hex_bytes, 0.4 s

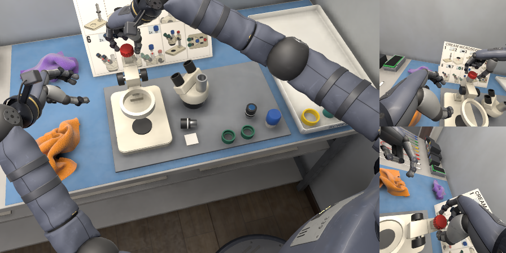R -153 630 617, 0 100 0, -92 0 40, 23, tips 7 21 125, 22 72 125, 7 45 69, -10 42 62, -22 41 55. L -254 624 476, 63 67 39, 53 0 -85, 56, tips 15 -12 124, 24 -82 125, 7 -82 125, -10 -40 66, -21 -39 59. Base. Camera 1671, 2 86 52, 100 -2 0

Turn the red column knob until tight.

800800800800800800FFF81E8CE7F88017397DD8008008008008008008008008008008008008008008006AB800800800800800800800800800800800800800800800800800800
